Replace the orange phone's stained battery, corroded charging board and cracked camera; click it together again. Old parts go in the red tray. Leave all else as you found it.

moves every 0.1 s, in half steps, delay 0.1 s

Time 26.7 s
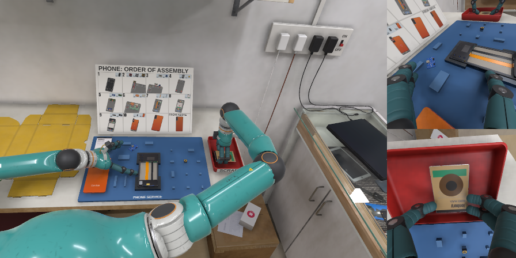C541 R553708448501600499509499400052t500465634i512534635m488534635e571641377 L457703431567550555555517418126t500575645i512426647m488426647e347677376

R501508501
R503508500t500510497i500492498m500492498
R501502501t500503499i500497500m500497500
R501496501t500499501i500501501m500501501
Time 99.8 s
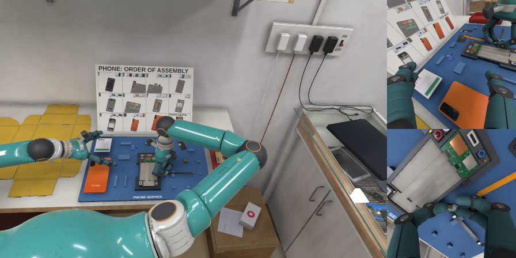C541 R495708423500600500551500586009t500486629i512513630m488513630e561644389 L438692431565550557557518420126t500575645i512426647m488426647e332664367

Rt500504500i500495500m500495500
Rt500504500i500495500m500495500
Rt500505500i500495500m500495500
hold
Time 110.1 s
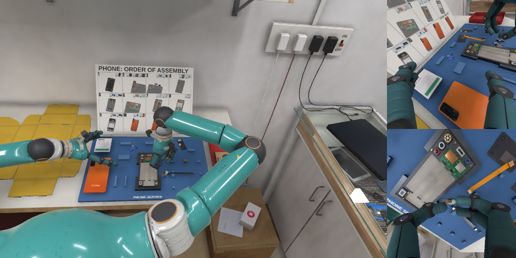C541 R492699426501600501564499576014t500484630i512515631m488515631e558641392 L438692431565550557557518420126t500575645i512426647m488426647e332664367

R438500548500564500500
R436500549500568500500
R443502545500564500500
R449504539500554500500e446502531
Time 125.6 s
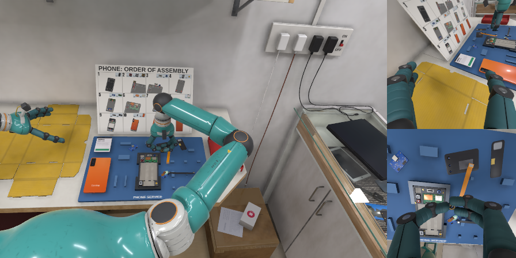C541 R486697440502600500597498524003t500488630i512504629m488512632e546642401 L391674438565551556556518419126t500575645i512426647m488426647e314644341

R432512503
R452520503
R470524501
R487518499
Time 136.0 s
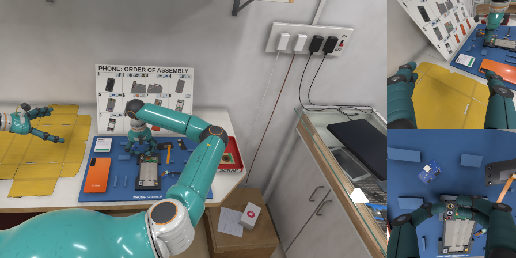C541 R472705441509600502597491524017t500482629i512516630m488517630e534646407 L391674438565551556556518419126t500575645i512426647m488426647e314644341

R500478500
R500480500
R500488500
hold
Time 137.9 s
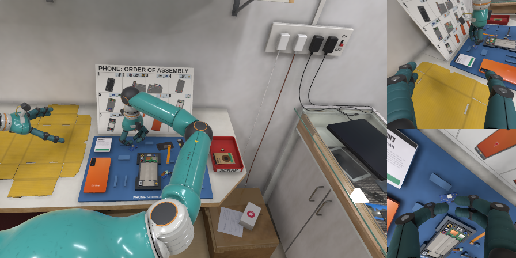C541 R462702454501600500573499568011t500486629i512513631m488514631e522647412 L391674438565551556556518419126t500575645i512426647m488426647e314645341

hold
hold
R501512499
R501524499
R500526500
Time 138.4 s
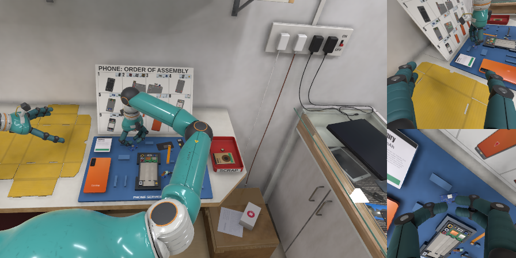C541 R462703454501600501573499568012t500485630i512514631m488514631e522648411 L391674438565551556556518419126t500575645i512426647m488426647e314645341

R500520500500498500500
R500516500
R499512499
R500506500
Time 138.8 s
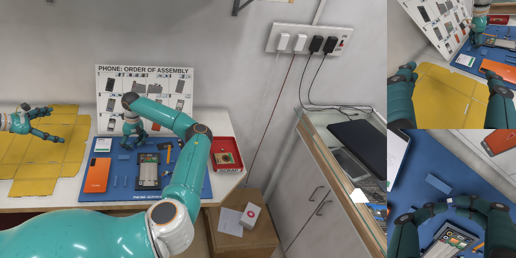C541 R462708454502600500573499569012t500485630i512514631m488514631e522650412 L391674438565551556556518419126t500575645i512426647m488426647e314645341

R500502500
Rt500505500i500496500m500495500
Ri500495500
Rt500505500i500495500m500495500
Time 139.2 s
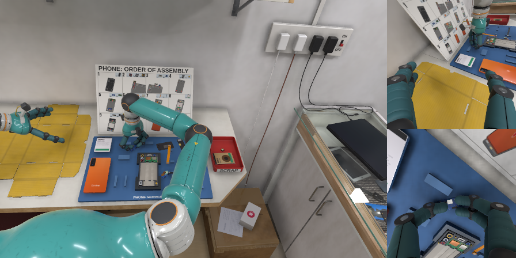C541 R462709454502600500573499569010t500486630i512513631m488513631e522651412 L391674438565551556556518419126t500575645i512426647m488426647e314645341

Rt500504500i500495500m500495500
Rt500499500i500499500m500497500
Rt500501498i500498498m500499499
Rt500503497i500496497m500499498
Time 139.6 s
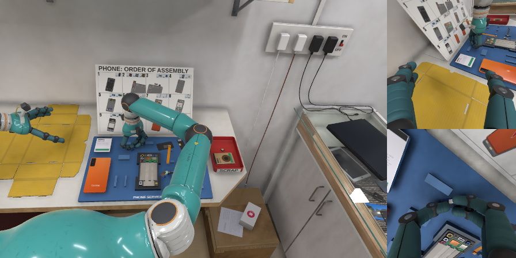C541 R462709454501600501573499569002t500489630i512510632m488507631e523651411 L391674438565551556556518419126t500575645i512426647m488426647e314645341

Rt500504497i500496497m500498498
hold
Rt500505497i500494497m500498499
hold
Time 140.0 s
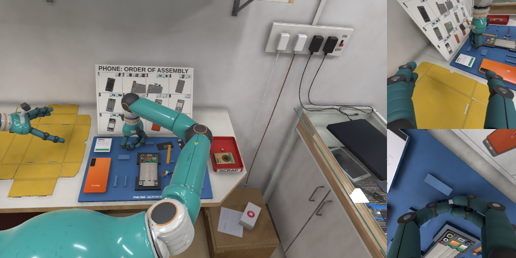C541 R462709454501600501573499569001t500490629i512510631m488505629e523651411 L391674438565551556556518419126t500575645i512426647m488426647e314645341

R500494500
R500488500
R500482500
R500478500
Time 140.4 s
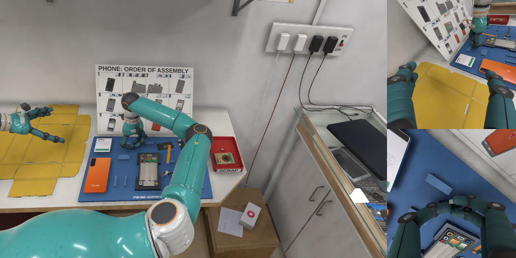C541 R462707454501600501573499569000t500490629i512510631m488504629e522650411 L391674438565551556556518419126t500575645i512426647m488426647e314645341

R500474500
R500476500
R500486500
hold
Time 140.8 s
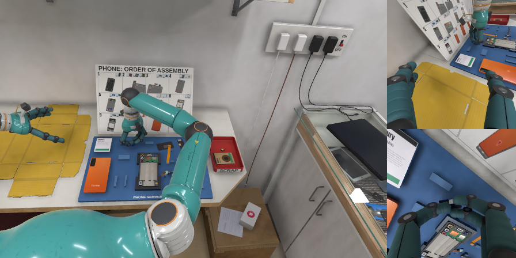C541 R461702454501600501573499569000t500490629i512510631m488504629e522648411 L391674438565551556556518419126t500575645i512426647m488426647e314645341

R501500501
hold
hold
hold
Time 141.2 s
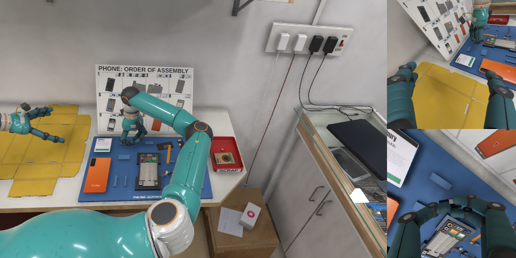C541 R462702454501600500573499569000t500490629i512510631m488504629e522648411 L391674438565551556556518419126t500575645i512426647m488426647e314645341

R501482496
R504466490500492500500
R510472476500464500500
R516488459500436500500e537490489
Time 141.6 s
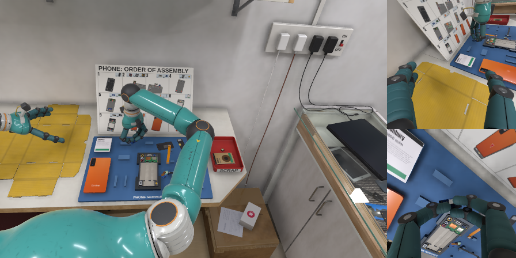C541 R463697451501600501564499577000t500490629i512510631m488504629e525645411 L391674438565551556556518419126t500575645i512426647m488426647e314645341

R521496451500424500500e542490486
R523500449499422499500e544496485
R523502446499422499500e541498485
R523502446499422499500
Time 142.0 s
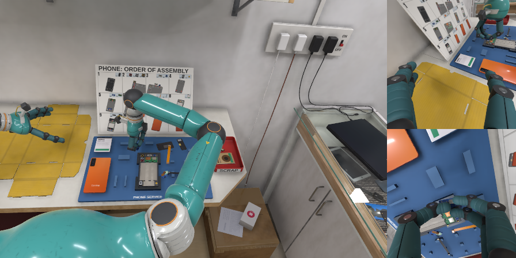C541 R468697440501600501510499599000t500490629i512510631m488504629e534644407 L391674438565551556556518419126t500575645i512426647m488426647e314645341

R521496448500422500500
R521500448497422500500t500504498i500492496m500499500
R523500449497422500500
R523500449500422500500
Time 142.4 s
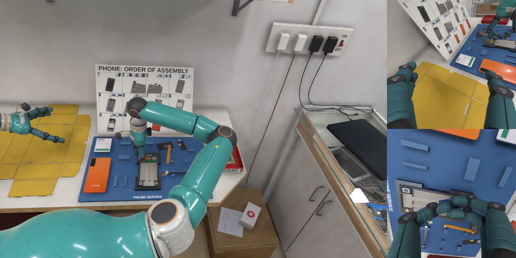C541 R472697428500600501452499588000t500490629i512510631m488504629e542644404 L391674438565551556556518419126t500575645i512426647m488426647e314644341

R521500448500422500500e534494480
R523500446499422499500e531490480
R524500448499422499500
R523500449497424500500
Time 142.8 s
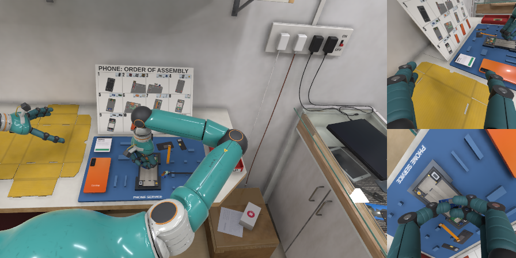C541 R477697416500600501411499545000t500490630i512510631m488503629e550643399 L391674438565551556556518419126t500575645i512426647m488426647e314645341

R520508452497432500500
R517514458499444499500
R513522468499468499500
R510524479
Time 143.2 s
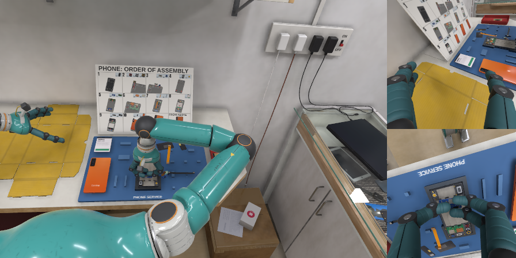C541 R481699408500600500400500508000t500490630i512510631m488503629e554643396 L391674438565551556556518419126t500575645i512426647m488426647e314645341

R506518489
hold
hold
R500500500500500500500
hold
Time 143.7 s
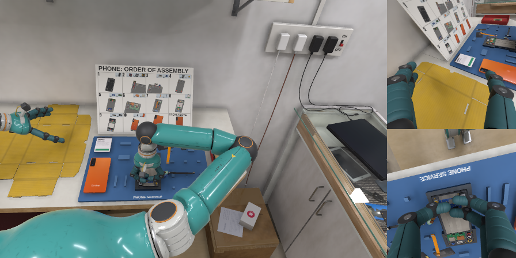C541 R482702406500600500400500506000t500490630i512510631m488503629e555644395 L391674438565551556556518419126t500575645i512426647m488426647e314645341

hold
R501512501499500501500t500504498
R503522500499500504500i500493496
R503520500t500503499m500501501
R500512500
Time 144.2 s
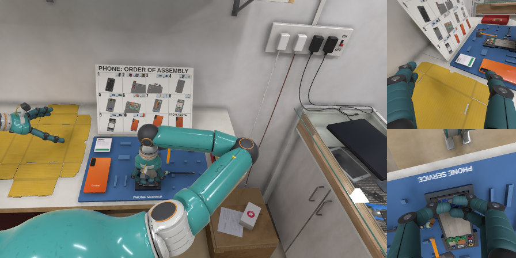C541 R482705406498600499400498506000t500490630i512510631m488503629e556646394 L391674438565551556556518419126t500575645i512426647m488426647e314645341

R500510500i500494496
R500508500t500503498i500496497
Rt500501500i500499500
R500506500t500499500i500501501
Rt500497501i500502501m500502500
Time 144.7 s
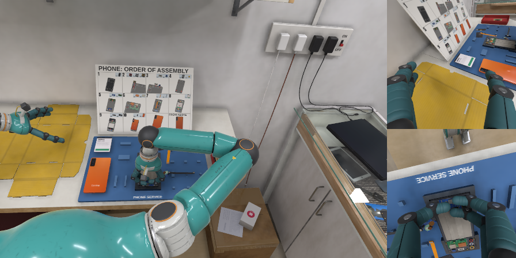C541 R482706406498600499400498506000t500489630i512509630m488504629e557646394 L391674438565551556556518419126t500575645i512426647m488426647e314645341

Rt500496501i500504501m500504500
Rt500495501i500506501m500505500
Rt500494500i500507501m500508500
Rt500494500i500507501m500507501
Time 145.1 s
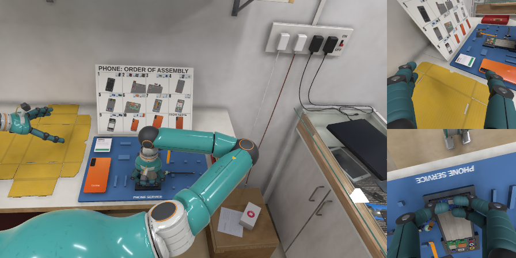C541 R482706406498600499400498506006t500487629i512511630m488508629e557647394 L391674438565551556556518419126t500575645i512426647m488426647e314645341

Ri500507502
hold
Rm500503502
R500496500t500502500i500504503
R497486500t500503500i500501502m500502501
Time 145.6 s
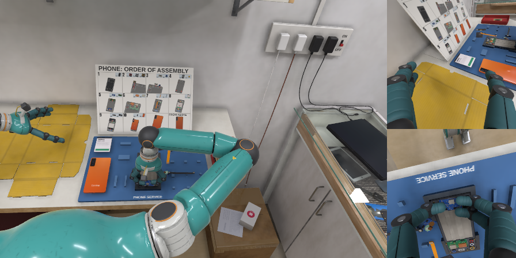C541 R482706406498600499400498506016t500482629i512515629m488513630e557647394 L391674438565551556556518419126t500575645i512426647m488426647e314645341

R496480499500500503500t500503499i500499500m500499500
R493478496501500507500t500504499i500496498m500497499
R490478496501500510500t500501500i500497499m500499500
R490480496501500510500t500501500m500499500
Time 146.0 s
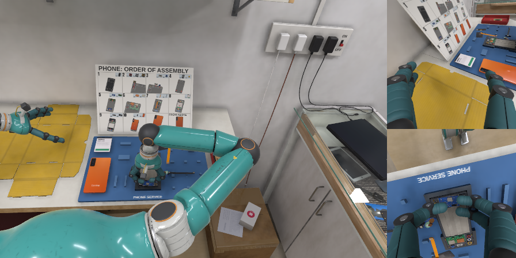C541 R481703405496600500400496506013t500485629i512516631m488514630e557645393 L391674438565551556556518419126t500575645i512426647m488426647e314645341

R494488497501500507500t500499501m500501501
Rm500501500
hold
hold
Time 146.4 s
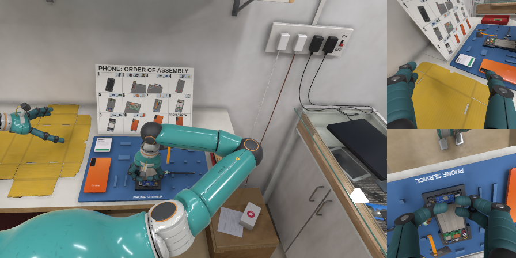C541 R480700405490600501401490506012t500485629i512514630m488514630e559644392 L391674438565551556556518419126t500575645i512426647m488426647e314645341

hold
R506498492501476490500e489490508
R511498483501456482500e480494517
R509498489500468486500e483502514
Re491500506
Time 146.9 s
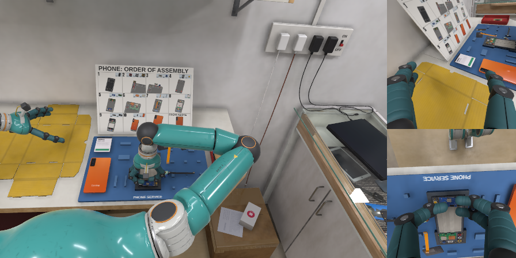C541 R481700402498600500401498486012t500485630i512514630m488514630e557643393 L391674438565551556556518419126t500575645i512426647m488426647e314645341

hold
R500500500500500500500
hold
hold
R500512500
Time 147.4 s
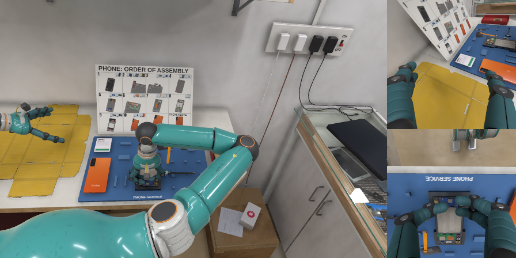C541 R482699402500600500401499484012t500485630i512514630m488514630e556643394 L391674438565551556556518419126t500575645i512426647m488426647e314644341

R501526501
R501528501
R501522501
R500516500
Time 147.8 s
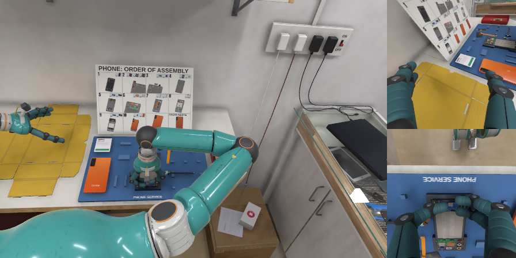C541 R482704403500600500401500484012t500485630i512514630m488514630e556645394 L391674438565551556556518419126t500575645i512426647m488426647e314644341

R500512500
hold
R500502500
Rt500504500i500496501m500497501
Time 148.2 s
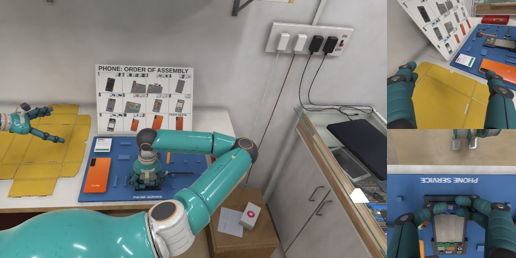C541 R482706403499600500401499484012t500485630i512514630m488514630e556646394 L391674438565551556556518419126t500575645i512426647m488426647e314644341

Rt500505500m500496501
Rt500505500i500495500m500496501
Rt500499500i500494500m500495501
Ri500494499m500495500
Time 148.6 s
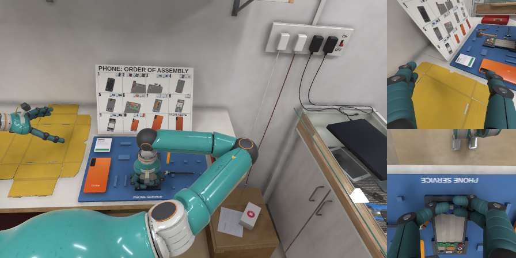C541 R482706403499600500401499484004t500488630i512509631m488509631e556646394 L391674438565551556556518419126t500575645i512426647m488426647e314644341

Ri500495500m500495500
Rt500502499i500500499m500500499
Rt500505498i500500499m500500499
Rt500506497i500500498m500499498
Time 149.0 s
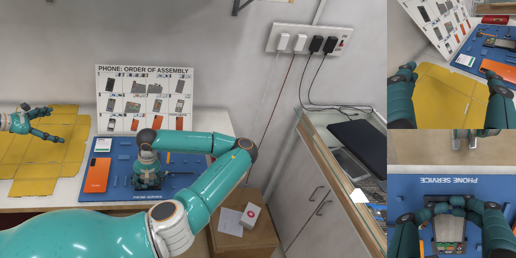C541 R482706403499600500401499484002t500488630i512506630m488508630e556646394 L391674438565551556556518419126t500575645i512426647m488426647e314644341

Ri500498498m500496498
Rt500505497i500498499
R500496500
R500490500
R500482500i500499500m500494498
